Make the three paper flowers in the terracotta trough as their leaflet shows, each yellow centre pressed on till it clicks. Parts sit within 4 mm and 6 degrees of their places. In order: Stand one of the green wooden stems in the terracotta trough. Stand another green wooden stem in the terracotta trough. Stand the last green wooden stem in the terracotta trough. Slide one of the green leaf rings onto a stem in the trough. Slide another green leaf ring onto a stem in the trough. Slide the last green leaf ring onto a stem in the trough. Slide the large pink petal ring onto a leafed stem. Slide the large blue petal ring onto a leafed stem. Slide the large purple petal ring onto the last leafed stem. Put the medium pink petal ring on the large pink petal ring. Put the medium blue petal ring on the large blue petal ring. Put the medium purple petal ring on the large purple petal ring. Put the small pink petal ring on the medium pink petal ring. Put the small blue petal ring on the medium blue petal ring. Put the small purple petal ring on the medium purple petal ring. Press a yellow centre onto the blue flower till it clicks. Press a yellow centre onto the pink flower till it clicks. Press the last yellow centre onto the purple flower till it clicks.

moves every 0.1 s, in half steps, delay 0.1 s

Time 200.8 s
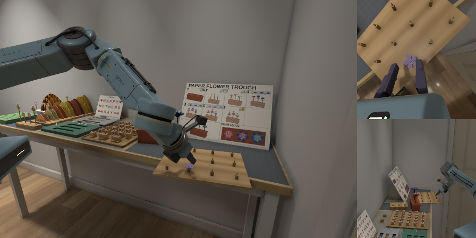C515 R511566360547578542566500425042e430487380

R505528504
R499520504
R496510507
hold
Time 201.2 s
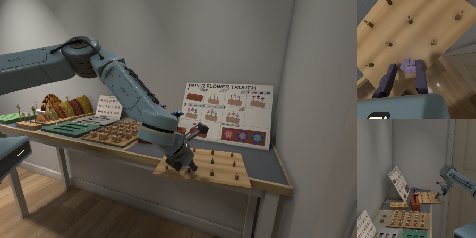C515 R512571361547578542566500425042e431490380

hold
hold
hold
R500500500500500500489
hold
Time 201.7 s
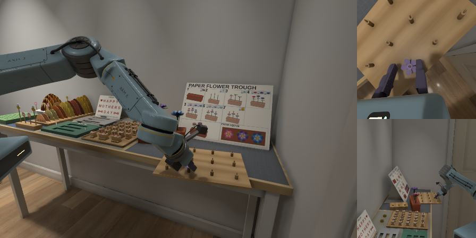C515 R512571361547578542566500425042e431490380

hold
hold
hold
hold
R500488500
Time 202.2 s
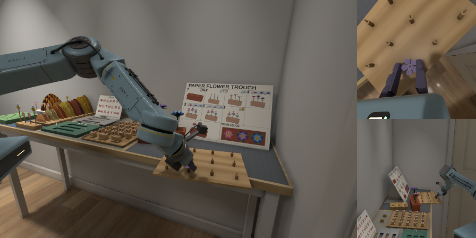C515 R512571362547578542566500425031e431490380

R497474503
R489462514498504499500
R476456529500510500500
R459450549500514500500
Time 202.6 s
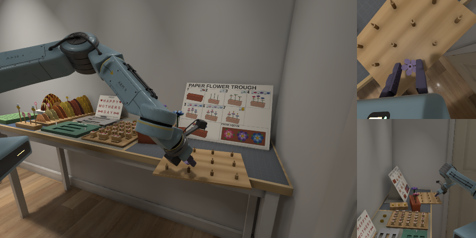C515 R510565364548578541565500424031e427483384

R449448562499516502500
R443446572499518502500e422448576
R442446571500518500500
R442448571500518500500
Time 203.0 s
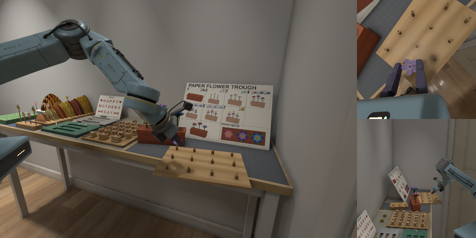C515 R499554377552578534555500416031e411472399

R443446569500518500500
R443446569498518499500
R442446571498518499500e404462548
R443448572500516500500e403466542
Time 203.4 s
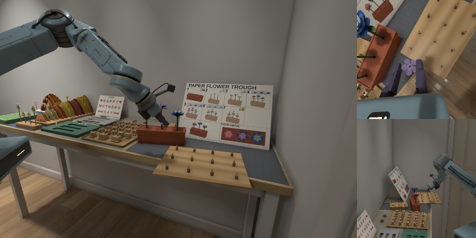C515 R486542392557578527543499410031e390461410

R446450575500516500500e406470532
R452452580500518500500e409478529
R461458585500518500500e419492529
R480472582500516500500
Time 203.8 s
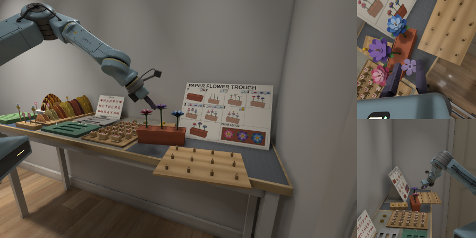C515 R475531409560578519531500405031e371457417

R491484573500514500500
R500494547500510500500
R502498525500506500500
R502502510
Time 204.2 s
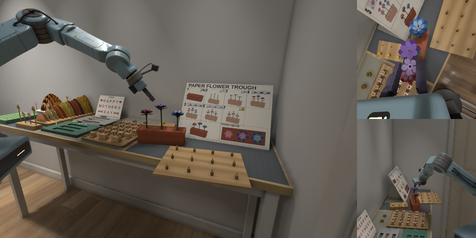C515 R473528422561578513522499402031e366461422

R499502504
hold
hold
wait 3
R517502501
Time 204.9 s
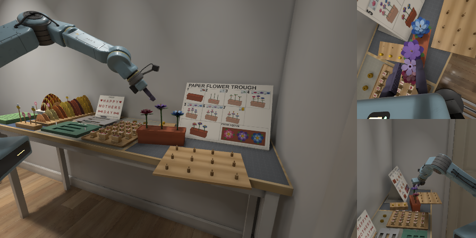C515 R473528423561578513521499402031e366461422

R533506501
R538508501
R533506501500498500500
R521504499
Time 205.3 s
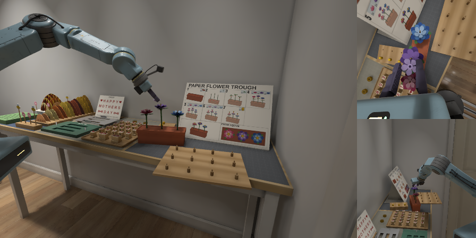C515 R480529423561578513521499402031e373464422

R510502500
R503504503
R502510501
R500516500
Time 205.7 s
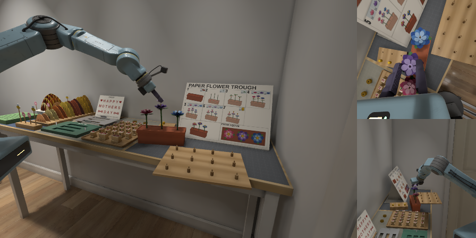C515 R482530423561578513522499402031e374465422

R498516499
R500510500
hold
hold
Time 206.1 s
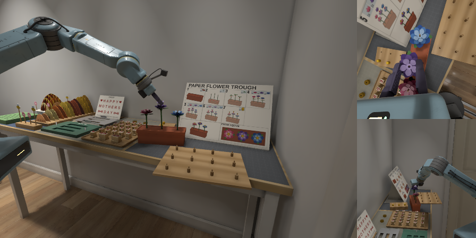C515 R482533423561578513522499402031e375466422

hold
R500502500
hold
R500502500
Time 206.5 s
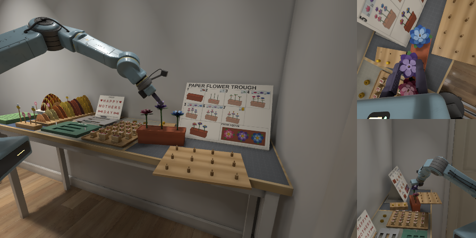C515 R482533423561578513522499402031e375466422

hold
hold
R500500500500500500508
hold
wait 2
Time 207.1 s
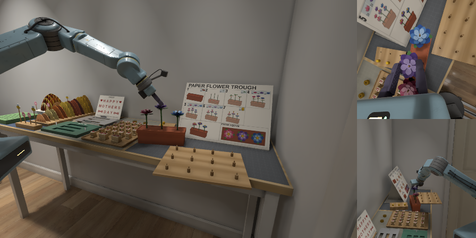C515 R482533423561578513522499402039e375466422

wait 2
R501498498
R501492496
R500482497
R500472500
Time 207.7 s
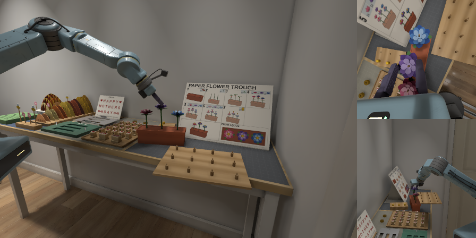C515 R482532423561578513522499402039e375465422

R500472500
hold
hold
hold
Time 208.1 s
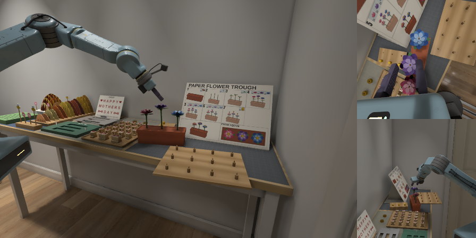C515 R482528423561578513522499402039e374463421

hold
R516494477
R532490451502498501500e535492480
R546490429500496503500
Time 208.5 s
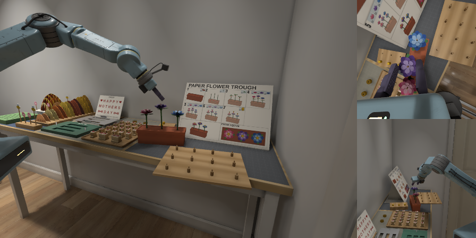C515 R485527417561578514522500403039e377462419

R553496420497496503500
R558512413499496504500
R556534416500494503500
R547558427500494503500
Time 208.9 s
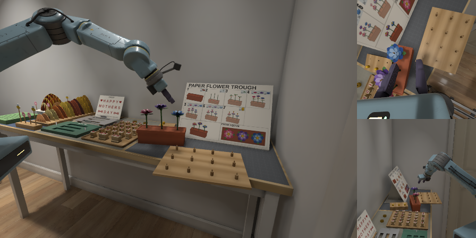C515 R497530400558580516526500403039e393462409

R538574438499496504500
R534586445499496504500e566550479
R533590450500496503500
R531592453500496503500
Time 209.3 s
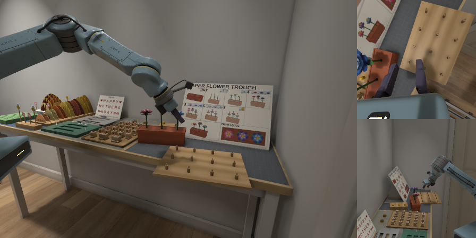C515 R505547388556581517529500404039e407472404

R528586453500496503500
R523572462
R519554471499498502500
R511532483
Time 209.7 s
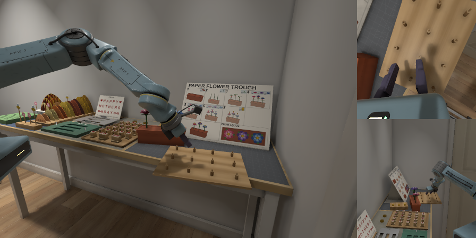C515 R510563379554582518532500405039e418482398

R504516493
R501504498
hold
hold
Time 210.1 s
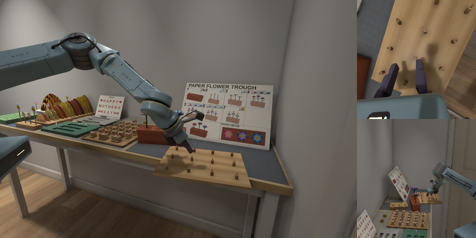C515 R511565378554582518532500405039e419484397

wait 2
R509516502500498500483
R517532504
R516538503
R506528505
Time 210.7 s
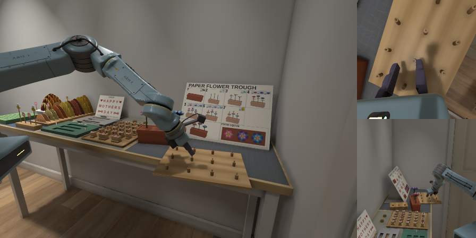C515 R513570378554582518532500405027e421488396

R499522507
R499516507
R499508504
R499502502
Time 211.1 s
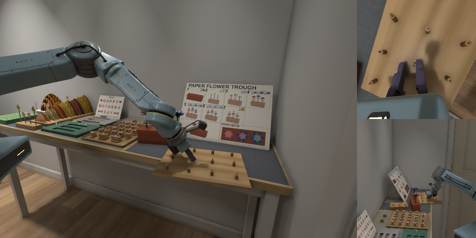C515 R514574380554582518532500405022e422491397

hold
hold
R500500500502500501478
hold
R500500500500500500500
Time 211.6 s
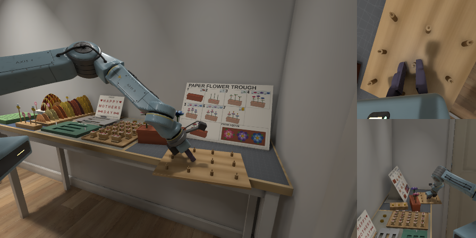C515 R513574380553582519533501405018e422490397

hold
hold
hold
hold
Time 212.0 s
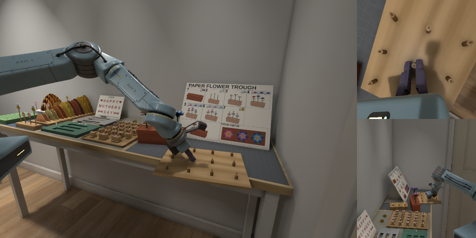C515 R513574380553582519533500405009e422490397

hold
R521500494e511518493
R540498489500502500500
R551498482
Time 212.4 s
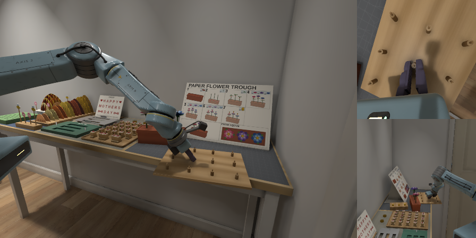C515 R516574379553583519533500405010e424493395

R552498484501504498500
R551496488
R549496494
R537496502498502499500
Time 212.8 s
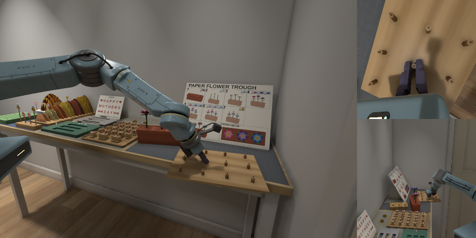C515 R527574376553583518530501405009e430500388

R523498506
R511496506
R503496500501500498500
hold
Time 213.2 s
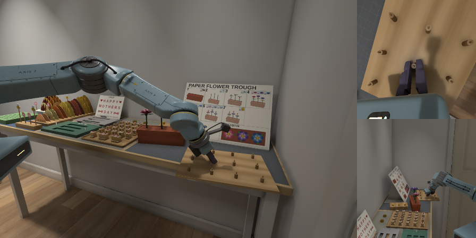C515 R532574377553583517529500404009e431502386

R500498500
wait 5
R500496500
hold
hold
hold
R504496524
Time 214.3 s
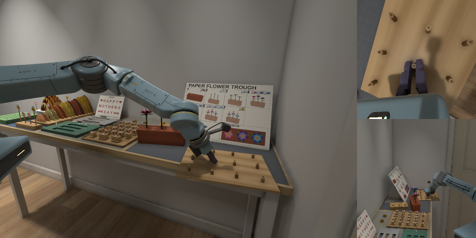C515 R532574377554583517529501404009e431502386

R507496548501502498500
R510498560
R512498554
R512498546
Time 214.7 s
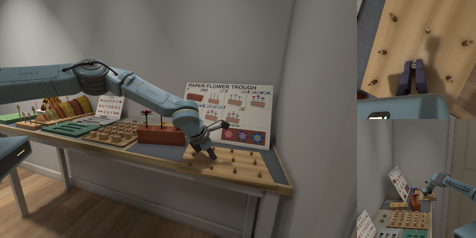C515 R534574386554583517528501404009e430506389

R507498532498502499500
R503498515
R501496506
hold
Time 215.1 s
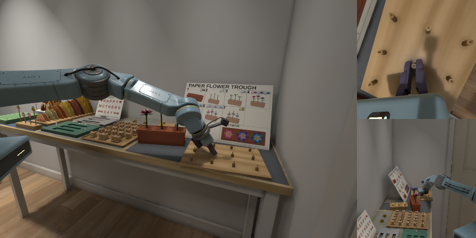C515 R535574392554583515527500404009e430509390

hold
hold
R500498500501500498517
hold
hold
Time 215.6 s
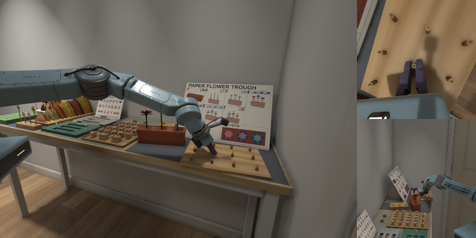C515 R535573392554582516528500404016e430508390

R500502500
R501494496
R502482491
R499460494499498502500
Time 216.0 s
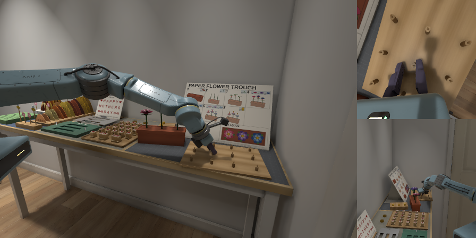C515 R535572392555582516528500404027e430507390

R493434505499496502500
R486414517497496503500
R480402528499496504500
R475400534499494504500
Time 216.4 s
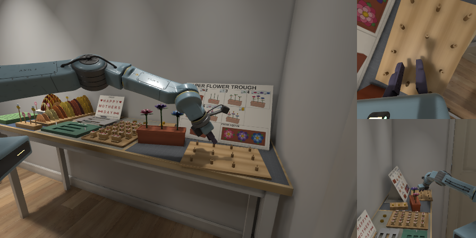C515 R533557393553583516530500405027e427496391

R471398536
R466408545497496503500
R457420558497494503500
R446440572499494504500
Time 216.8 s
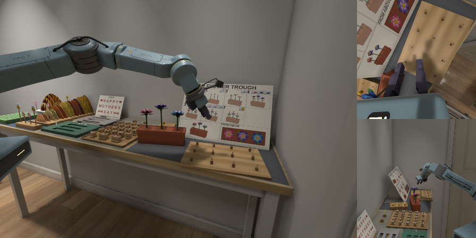C515 R527536402550585518533500406027e419483397

R437462580499494504500
R434482586497494503500
R435494589497496503500
R432500592497496503500e441496555
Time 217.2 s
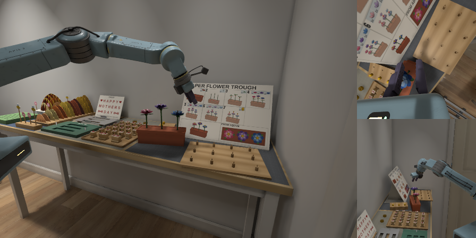C515 R513529420547586519538500407027e407477407

R433502587500496503500e442500551
R431502591500496503500
R432502589497496503500
R433512587497494503500
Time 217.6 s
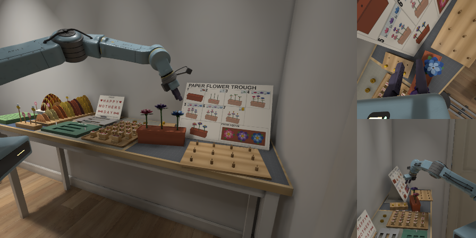C515 R498529440545587520540500408027e395477418

R436530584499494504500
R442550577499494504500
R451570566499494504500
R458586554
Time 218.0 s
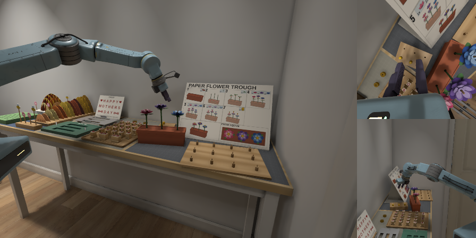C515 R485537457542589520544500410027e387482425

R466596545499496502500
R472590534499494502500
R480574525500496503500
R487550515500498503500
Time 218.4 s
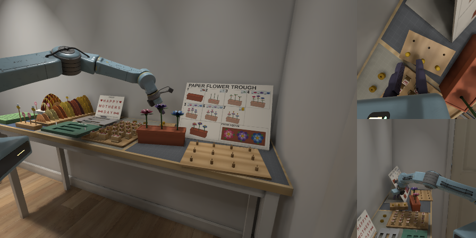C515 R479556466540589521547500412027e384492430

R494528511
R497510503
R499502502
hold
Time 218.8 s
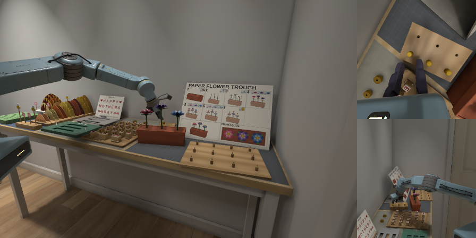C515 R477562468539590521548500412027e384495431

hold
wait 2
R509512508
R517522514499500502500
R519528515
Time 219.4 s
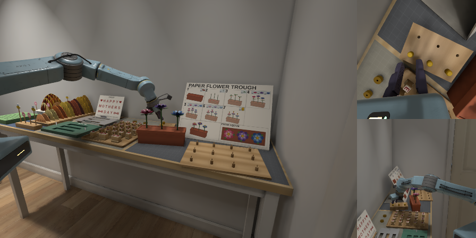C515 R478563469539590521548500412027e387498430

R516520516
R510516513
R505510509
R499506504
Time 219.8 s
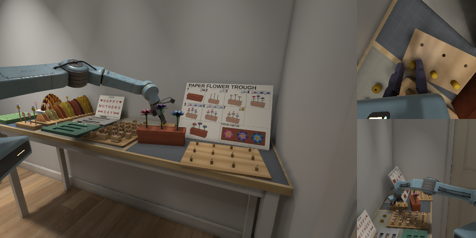C515 R481568472538590520548500412027e390503429

hold
R500500500
hold
R500500500500500500474
R500500500
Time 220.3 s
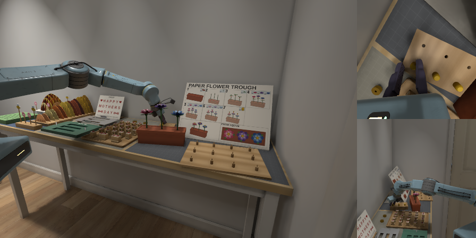C515 R481568472538590521548500412026e390503429

hold
hold
hold
hold
